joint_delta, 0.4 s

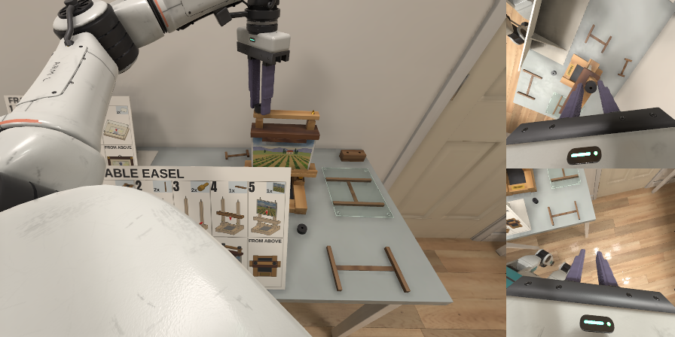R joints 97 69 -58 135 -74 101 -134, 347 -236 324, 32 14 -94, 39 -92 0, 28. L joints 116 57 -99 78 -79 106 -168, 493 407 308, 0 0 -100, 16 99 -1, 36. Torso joints 362. Base. Head 46 43. Camera 128 59 556, 51 52 -68, 72 -70 0

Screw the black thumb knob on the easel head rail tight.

L501503501504499498766500 B500500500 E499500
